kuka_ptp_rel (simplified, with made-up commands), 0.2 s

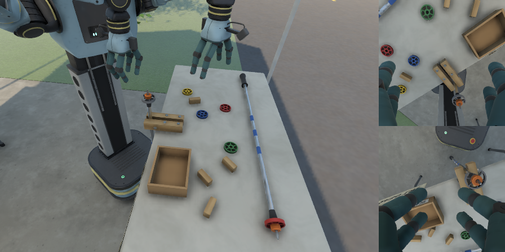R joints 132 34 -113 124 -59 76 153, 344 -86 1061, 0 -2 -100, -27 96 -1, 37, tips 19 -26 131, 19 28 131, -19 28 131, -19 -28 131. L joints 113 13 -102 58 -68 96 -46, 563 79 1116, 0 0 -100, 0 -100 0, 112, tips 19 66 131, 19 -66 131, -19 -66 131, -19 66 131. Torso joints 705. Base. Camera 880 -406 1399, -45 57 -69, 75 66 6

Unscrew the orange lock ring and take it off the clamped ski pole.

R: PTP_REL {A1 -2.54, A2 -8.43, A3 1.01, A4 -3.71, A5 -0.61, A6 -2.60, A7 1.98}
R: GRIP(29.1)
R: SET_thumb({thumb_x 0.0, thumb_y -0.2, thumb_z -0.7})
R: SET_index({index_x 0.0, index_y -1.3, index_z -0.7})
R: SET_middle({middle_x 0.0, middle_y -1.3, middle_z -0.7})
R: SET_ring({ring_x 0.0, ring_y 1.3, ring_z -0.7})
L: PTP_REL {A1 -0.03, A2 -0.02, A3 -0.01, A4 -0.08, A5 -0.02, A6 -0.01, A7 -0.06}
